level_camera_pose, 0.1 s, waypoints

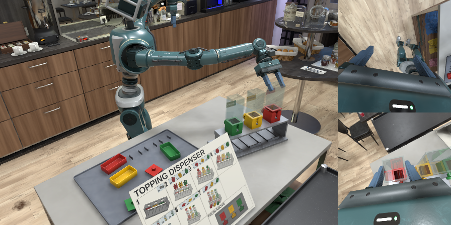R 453 541 1114, 29 70 -65, -92 0 -40, 56. L 7 401 1880, 0 100 0, 9 0 -100, 110. Base. Camera 831, -3 50 86, 100 6 0
R613635528529570435408500460056 L502600720500600500509500400110 B500500500

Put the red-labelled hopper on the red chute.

R613637529529570435409499459051
